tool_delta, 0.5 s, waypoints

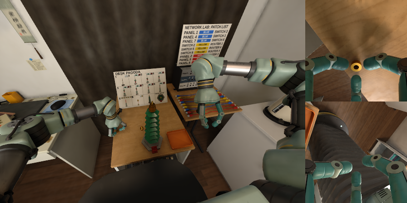R 236 353 263, 13 80 -58, 17 -60 -79, 22, tips 0 -16 133, 18 10 147, -18 11 146. L -240 607 390, -1 100 -1, 97 1 24, 27, tips 0 22 132, 19 -11 132, -19 -11 132. Base. Camera 614, 0 66 75, 100 0 0

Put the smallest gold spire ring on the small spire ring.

R500500500500500500499t500500500i500500501m500499500 L500500508500500500495t500496500i497502500m503502500 B500500500
